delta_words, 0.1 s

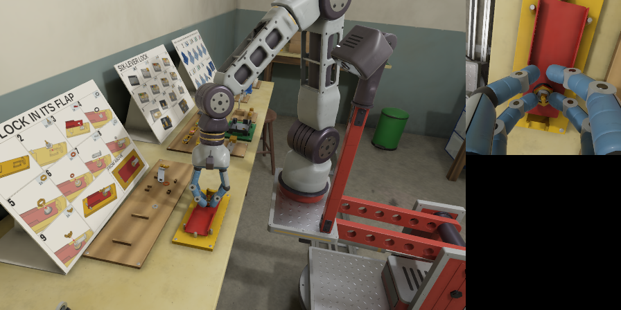R -23 493 637, 0 98 -21, -100 -1 -4, 6, tips 18 -11 147, 18 11 146, -18 13 148, -18 -14 148. Base. Camera 539, 4 49 87, 100 -8 0

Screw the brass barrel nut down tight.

R left 7 down 1 away 1 cw 26 close 1t500501500i500500500m500491496r500509497 B500500500
